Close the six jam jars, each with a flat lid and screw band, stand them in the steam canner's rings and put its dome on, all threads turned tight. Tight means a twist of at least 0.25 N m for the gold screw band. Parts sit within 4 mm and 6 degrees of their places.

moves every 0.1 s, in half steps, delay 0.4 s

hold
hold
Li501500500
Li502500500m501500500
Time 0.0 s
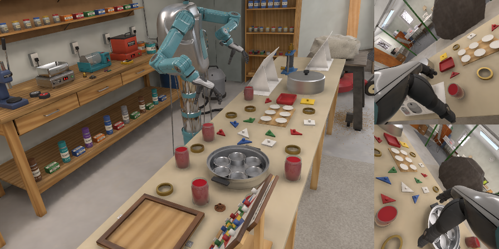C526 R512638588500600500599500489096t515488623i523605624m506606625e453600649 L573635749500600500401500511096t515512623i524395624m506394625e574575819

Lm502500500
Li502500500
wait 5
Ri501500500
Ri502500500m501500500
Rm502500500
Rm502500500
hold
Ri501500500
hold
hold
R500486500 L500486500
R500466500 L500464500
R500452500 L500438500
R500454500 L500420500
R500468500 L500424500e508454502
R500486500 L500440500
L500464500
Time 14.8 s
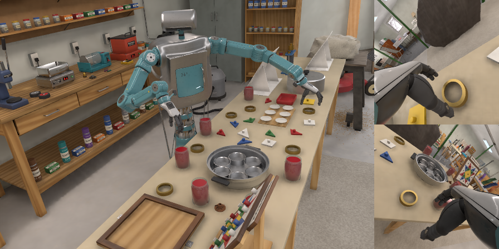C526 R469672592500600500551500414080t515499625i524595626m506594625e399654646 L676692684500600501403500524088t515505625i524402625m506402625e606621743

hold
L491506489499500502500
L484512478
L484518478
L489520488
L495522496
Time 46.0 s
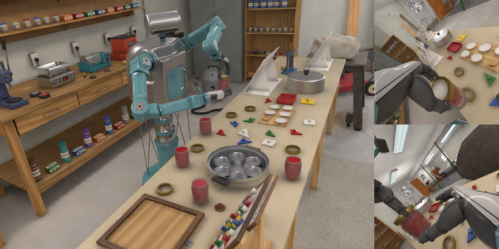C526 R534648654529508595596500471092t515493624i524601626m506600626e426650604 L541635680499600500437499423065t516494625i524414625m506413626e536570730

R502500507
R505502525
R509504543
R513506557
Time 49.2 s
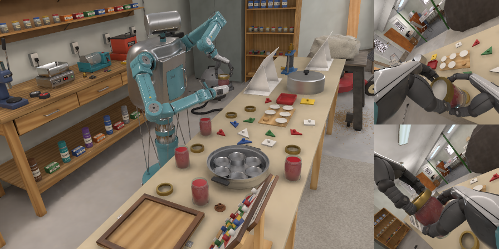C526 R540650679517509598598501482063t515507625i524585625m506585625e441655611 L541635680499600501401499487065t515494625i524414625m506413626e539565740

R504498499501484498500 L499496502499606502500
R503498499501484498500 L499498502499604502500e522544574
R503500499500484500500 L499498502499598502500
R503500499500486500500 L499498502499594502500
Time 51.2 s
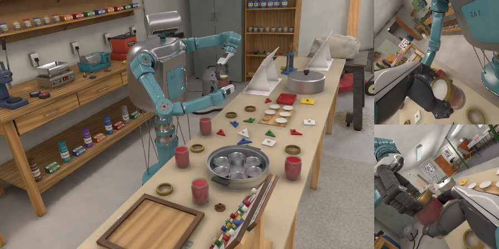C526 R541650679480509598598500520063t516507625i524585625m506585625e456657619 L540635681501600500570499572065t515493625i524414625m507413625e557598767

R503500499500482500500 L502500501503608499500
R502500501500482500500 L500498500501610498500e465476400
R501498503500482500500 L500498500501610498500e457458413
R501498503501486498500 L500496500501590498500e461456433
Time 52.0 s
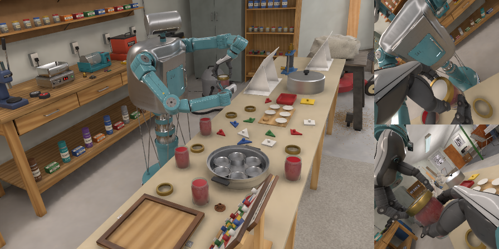C526 R541650679461508592592500539063t515507625i524585625m506585625e465652623 L541636681500600499591499458065t514494625i524414625m507413625e549596737

R498498499500498500500 L500498500500516500500e490482491
R500498500500498500500 L500498500500516500500e488478490
L500496500501518498500t503465494e486476491
L500498500501522498500e485478487
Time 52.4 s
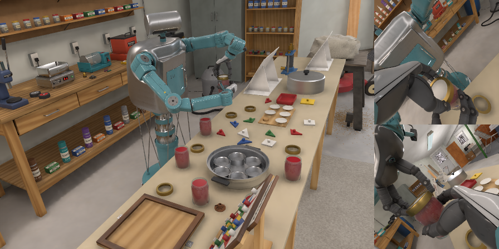C526 R541650679459509591591500541063t516507625i524585625m506585625e468651624 L541636681501600499579499439065t514493624i524414625m507413625e546591731

L500498500500522500500e487478488
L500498500500518500500
L499498502500514500500
L500496500500510500500e497494497
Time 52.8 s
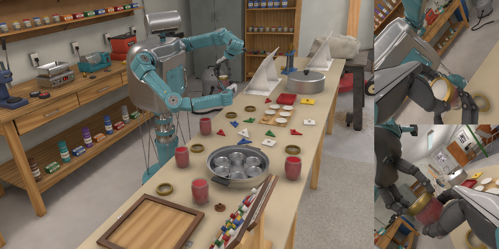C526 R541650679458509590591500542063t515507625i524585625m506585625e468651624 L541636681501600499571498430065t514493625i524414625m507413625e543587729

L500498500500508500500e493492496
L500498500500506500500e494490494
L500498500500506500500e495492496
L499498502500508500500e497494497
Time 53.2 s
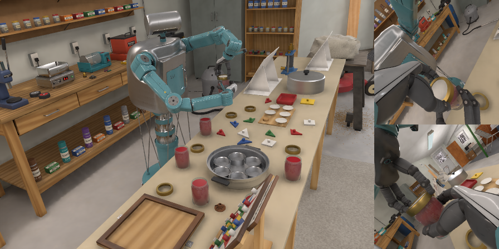C526 R541650679458509590591500542063t515507625i524585625m506585625e468651624 L541636681501600499561499421065t515494625i524414625m507413625e541584727

L499498502500508500500e497496495
L500498500500508500500e495494496
L500498500500508500500e494492498
L500498500500508500500e496496499
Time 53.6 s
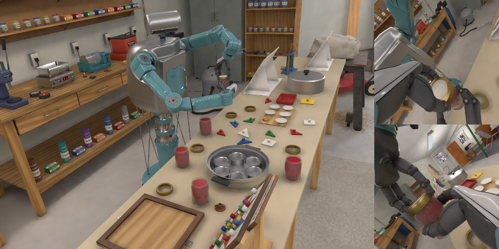C526 R541650679458509590591500542063t515507625i524585625m506585625e468651624 L541636681501600499558499419065t515494625i524414625m507413625e540583727

L499498502500506500500e498496499
L499498502501510498500e495492496
L500498500500516500500
L498498499500522500500e490490491
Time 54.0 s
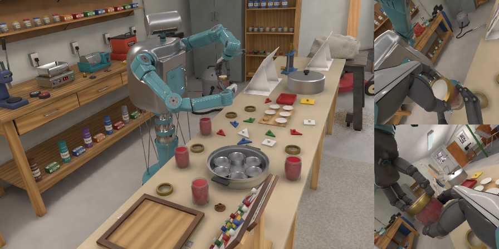C526 R541650679458509590591500542063t515507625i524585625m506585625e468651624 L541636681500600499553499415065t515494625i524414625m507413625e539582726

L500498500500522500500
L500498500500518500500
Ri499483498m500483497
R500500500500500500500 L500496500500496500500
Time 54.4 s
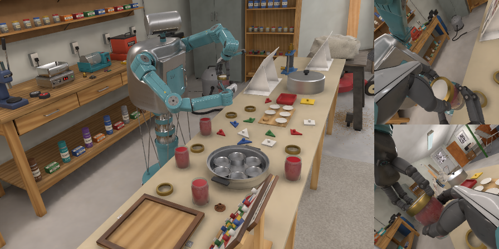C526 R541650679458509591591500542063t515507625i524585625m506585625e468651624 L541636681500600499546499411065t516494625i524414625m507413625e538581726

hold
Lt498464494
L499498502500502500500
hold
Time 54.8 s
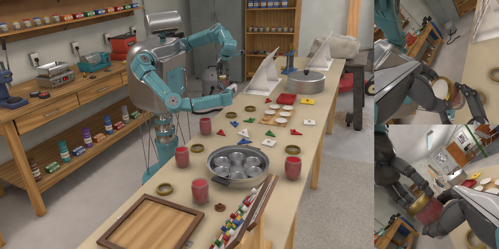C526 R541650679459509591591500541063t516507625i524585625m506585625e468651624 L541636681500600499538499407065t519494625i523414625m506413625e537580725

L500496500500504500500
L500496500500510500500t497464494
L500498500500518500500e494492494
L500498500500522500500
L498496499500520500500
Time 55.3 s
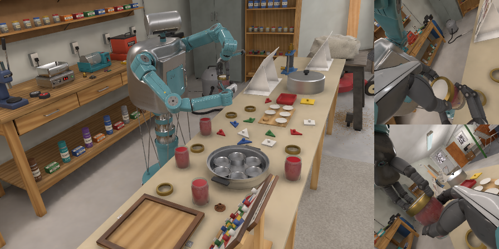C526 R542650679459509591591500541063t516507625i524585625m506585625e468651624 L541636681500600498540498408065t518494625i524414625m506413625e538580725

hold
L499498502500506500500
L499498502t495464493m501516497
hold
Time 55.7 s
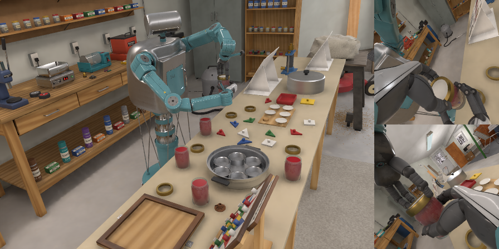C526 R542650679460509591591500540063t516507625i524584625m506585625e468651624 L541636681500600498530498405065t518494625i523414625m506413625e537579725

Lt494464493
B501498496
B505495488
Lt493464493 B509490476
B514485465
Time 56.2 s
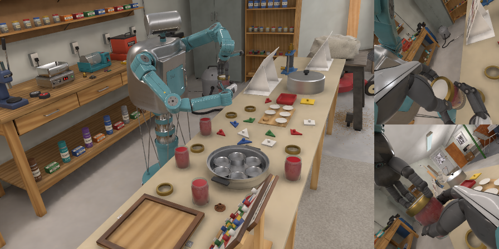C526 R542650679460509591592500540063t516507625i524584625m506585625e467651624 L541636681500600498527498404065t518494625i523414625m506413625e537579725

L499498496503506499500 B517480455
B520476446
L498496499500504500500 B523473438
L498496499 B525470432
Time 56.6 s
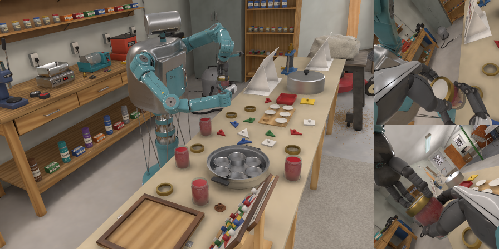C526 R541650673464509593593500537063t516507625i524584625m506585625e464651620 L540636675500600498524498403065t517494625i523414625m506413625e537579718

B526467427
B527466424
B528466423
B528466423
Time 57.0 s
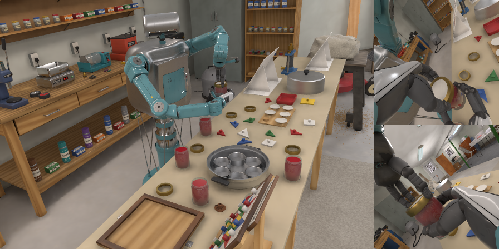C526 R533650644479509597598500521063t516507625i524584625m507585625e449651604 L533636645500600499507499400065t516494624i523414625m506413625e537579689

Lt494464493i500519498 B527466425
B526468429
B524471434
B521474441
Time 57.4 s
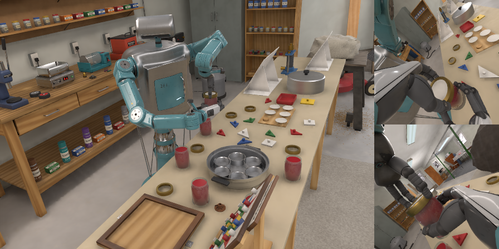C526 R514650605502509600600500498063t516507625i524584625m507585625e424651586 L514636607500600499484499401065t516494624i523414625m506413625e528579648

B519478449
L499496504 B516482459
B512487469
B507491479
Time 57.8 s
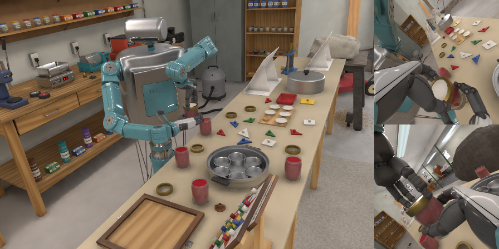C526 R488650573524509597597500476063t516507625i524584625m507584625e396651574 L489636575499600499463499407065t515494624i524414625m507413625e512579612

B503496490
hold
hold
hold
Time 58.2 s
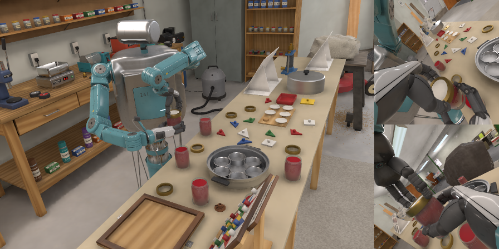C526 R470650557536509593593500464063t516507625i524584625m507584625e378651571 L470636558499600499451499413065t515494624i525414625m507413625e498579593

hold
R498500499500500500500t501530496i499486499m499486499
Rt500513500i500494500m500494500
Rt500499500i500501500m500501500 Lt496464494i498518498
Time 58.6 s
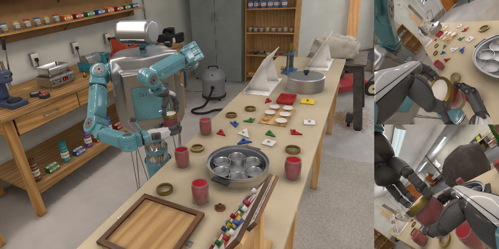C526 R468650556538509592593500462063t516507625i524584625m507584625e376651571 L468636557499600499449498414065t515494624i525414625m507413625e496579591

Rt500499500
Rt500499500i500502500m500502500
Rt500499500i500503500m500502500 Lt503465494m500518497
Rt500497500i500505500m500505500 Lt506465494
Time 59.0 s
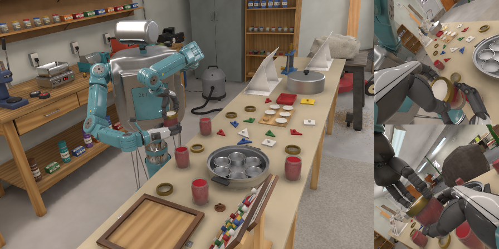C526 R468650556539509592592500461063t516506625i524584625m506585625e375652571 L468636557499600499449498414065t514494624i525414625m507413625e496579591

Rt500495500i500507500m500507500
Lt508465495i497518498m499518497
Rt500499500i499503500 L500498500500498500500
Rt500502500
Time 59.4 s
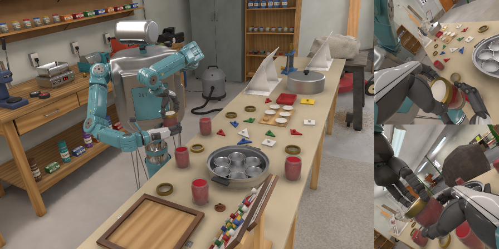C526 R467650556538509592592500462069t515502625i524587625m507587625e376651571 L468636557499600499448499414065t508493624i525415625m508412625e496579591

R493498483 Lt506464494m499518497
R484496464
R478494445
R474494437 L502496501500498500500
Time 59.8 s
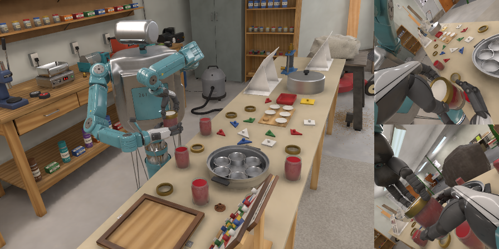C526 R467650556538509592593500462080t515498625i524593625m507593625e376651570 L468636557499600499449499414065t511494624i525415625m508412625e496579591

R466494437493502502500 L516500495500482500500
R458500442483508507500 L534504486500462500500e523510501
R441512456465516518500 L553510479500442500500t505464494m499517497e532518498
R424524474447522529500 L563512474500430500500
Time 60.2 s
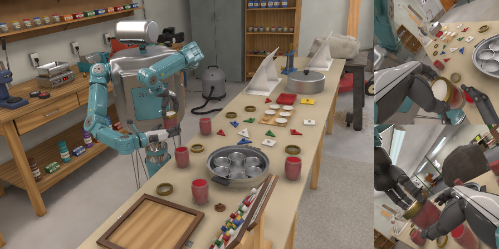C526 R464649547538509592593500462077t516500625i524593625m507593625e380646567 L468636557499600499449499414065t514494624i524415625m507413626e496579591

R412532487433528538500 L572514471500420500500
R406536491427532544500 L579516469500410500500e551530499
R404540492427532550500 L586518467500406500500e557536506
R406540493430532555500 L587518465500404500500e560540511
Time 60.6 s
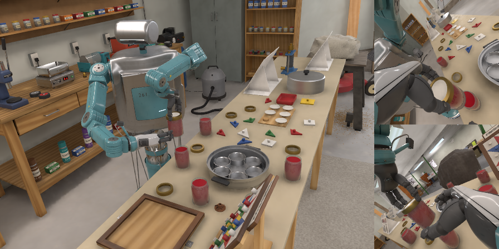C526 R456650537542523588590500457077t516501625i524593625m507593625e375642564 L474637555500600499471499404065t514494624i524415625m507413626e500581590

R410542492435532559500 L587518465500404500500e558536514
R414542493441530561500 L587516465500404500500
R427536491451526556500 L587516465500404500500
R446526491465520543500 L587518465498404499500
